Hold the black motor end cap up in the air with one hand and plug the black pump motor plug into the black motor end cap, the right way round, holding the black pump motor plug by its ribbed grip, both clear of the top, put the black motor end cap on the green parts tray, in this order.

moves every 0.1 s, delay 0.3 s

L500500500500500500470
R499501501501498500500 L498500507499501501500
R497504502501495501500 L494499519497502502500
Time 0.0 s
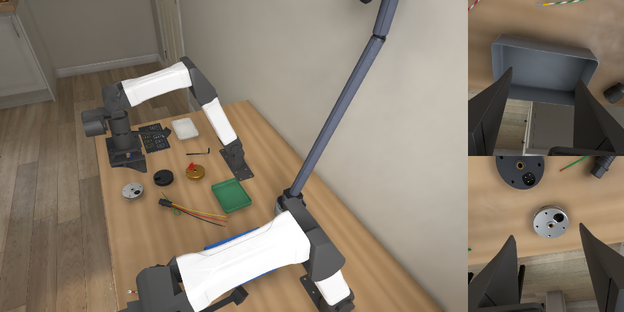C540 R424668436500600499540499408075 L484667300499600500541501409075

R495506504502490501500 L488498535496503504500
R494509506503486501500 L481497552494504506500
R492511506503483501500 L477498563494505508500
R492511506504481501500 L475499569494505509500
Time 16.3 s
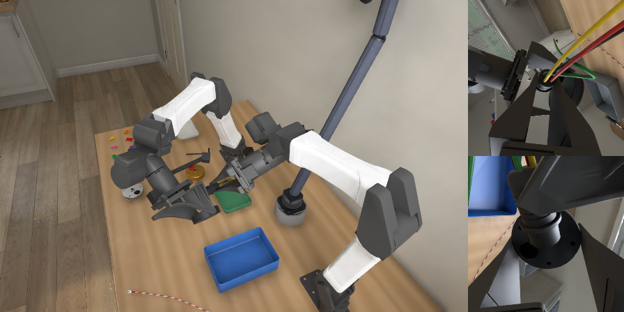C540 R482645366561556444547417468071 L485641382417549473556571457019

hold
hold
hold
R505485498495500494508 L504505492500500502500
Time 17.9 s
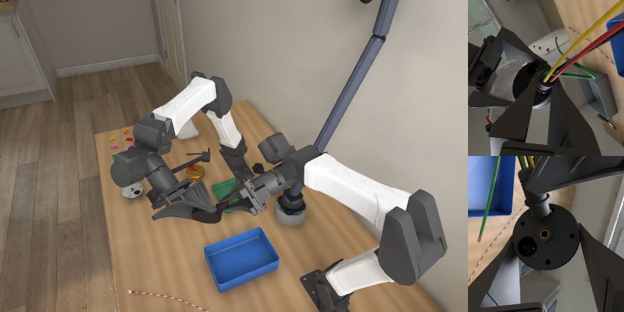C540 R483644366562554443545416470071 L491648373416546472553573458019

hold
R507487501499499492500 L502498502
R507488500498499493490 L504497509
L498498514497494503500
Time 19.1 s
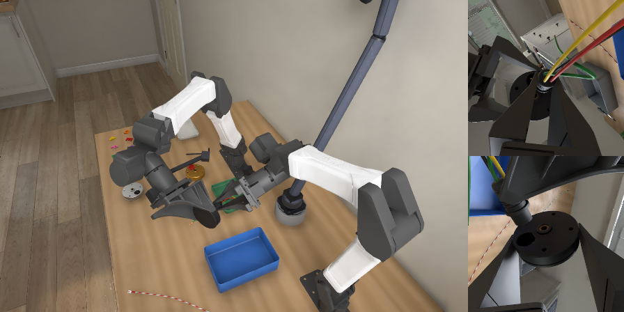C540 R483643366562554443545416470071 L486651375417541461555571457019

hold
L499498497
hold
hold
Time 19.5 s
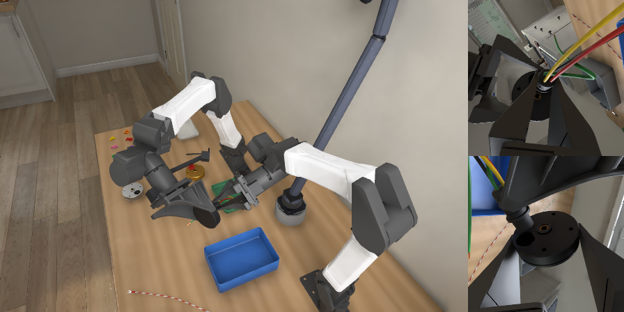C540 R483643366562554443545416470071 L485651375418539457556571456019

hold
hold
hold
L498497499500499500500
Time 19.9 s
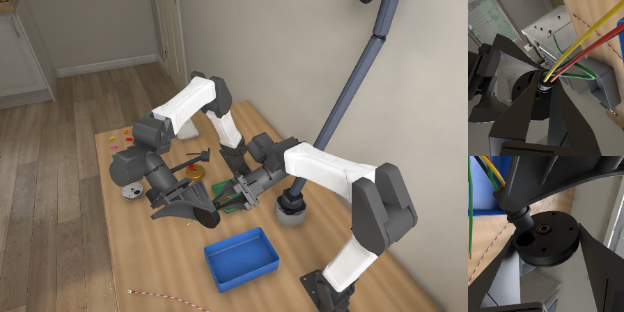C540 R483643366562554443545416470071 L485651374418538457556570456019

L498496500501499499500
L498496501501499498500
L498497501501500498500
L497499499503499499500
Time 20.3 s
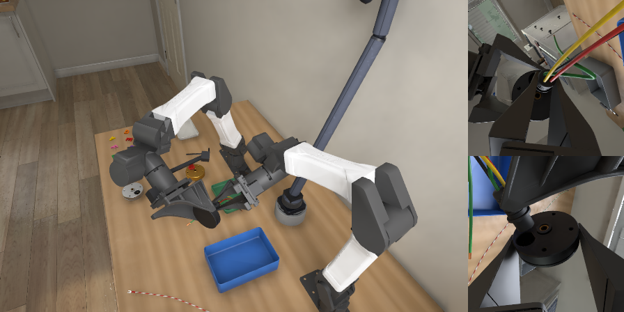C540 R483643366562554443545416470071 L485650374418538457556571457019

L496499497505498501500
L494498496506498503500
R507488500498499493500 L493497496507497504500
R508488501498499492500 L492498497
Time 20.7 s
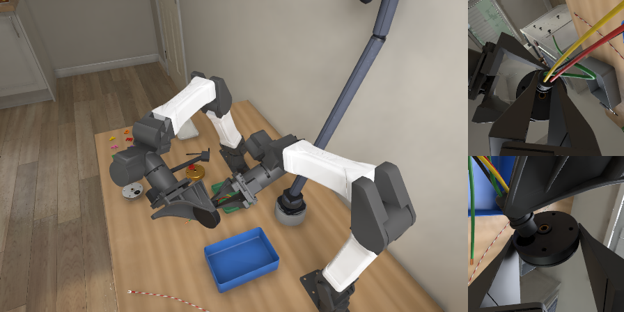C540 R483643366562554443545416470071 L484649374419540456557571459019

R509488503500499491500 L491498497503497503500
R510487504 L491499498
L492501498500499502500
R512487505501499490500 L493501498500501501500
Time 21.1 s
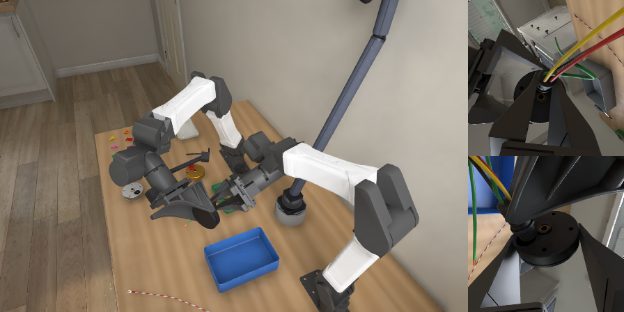C540 R482643365562554442546416471071 L483649373419540457556574464019

R512487506 L495500497501504500500
R514486507502499488500 L498497494502507498500
R515485509503499487500 L499495492502509498500
R518483511505499486500 L500492488500508499500
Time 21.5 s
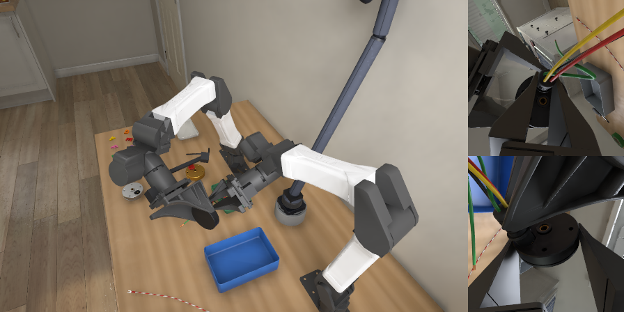C540 R482644365561554442547416471071 L481650373419540457555576466019

R520482513506499484500 L499492484
L499493484
R518483513
hold
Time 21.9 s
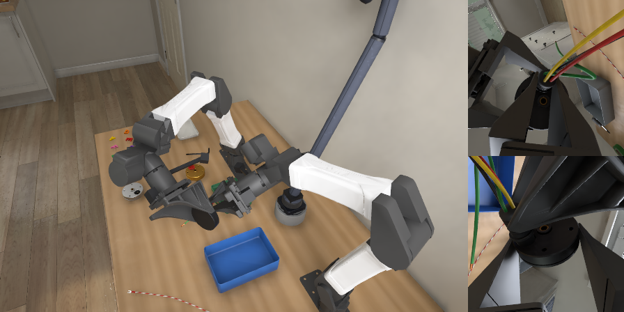C540 R482644365562554443546416471071 L481649372417545468555577466019

hold
R517483512506500486500 L497494486
hold
hold
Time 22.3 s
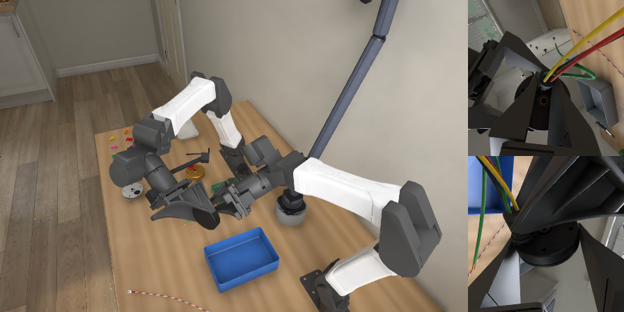C540 R483644366563553443545416471071 L481649372416546471554576464019

hold
hold
hold
hold
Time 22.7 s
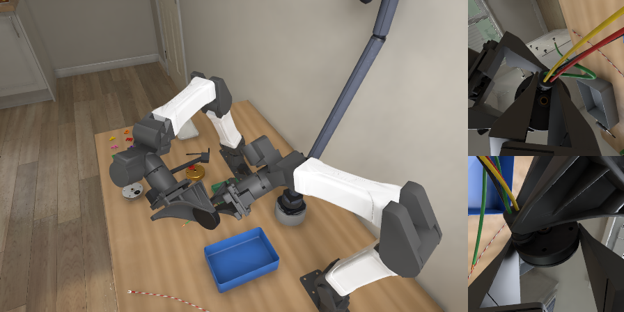C540 R483644366563553443545416471071 L481649372416546472554576463019

R522481518510500482500 L495491475492491506500
R528478524514500478500 L494487465488486508500
R535473531520500473500 L493483452484481510500
R541468536524500468500 L493479440480476512500
R543466537525500466500 L494476432479472515500
R544464537525500465500 L496475427478470517500
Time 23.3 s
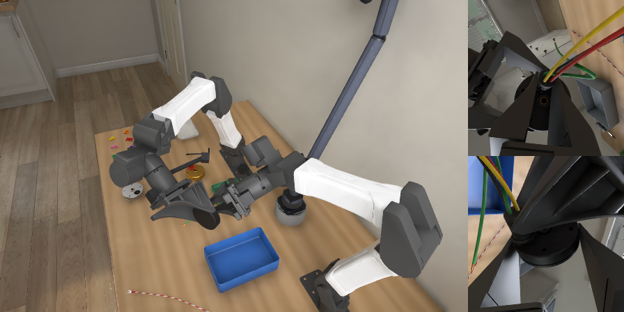C540 R483644366563553443545416471071 L481649371416546472554576463019

R544463537 L497474429475471514500
L497473431472471509500
L498473433473471510500
L500474433474471513500
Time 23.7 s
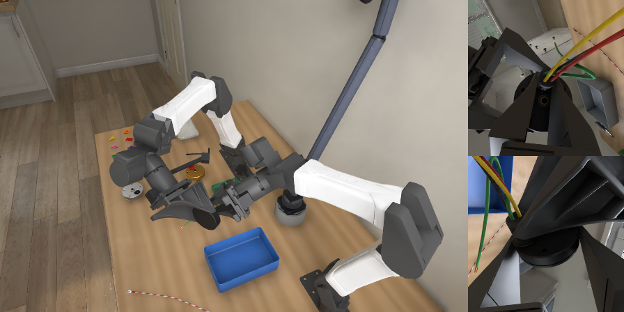C540 R483644366563554444545416471071 L480648369416544470553577465019

L501474434476472515500
R544465540 L501475436477473515500
R540468538523499467500 L501480448480478512500
R534473534520499471500 L501487461485484508500
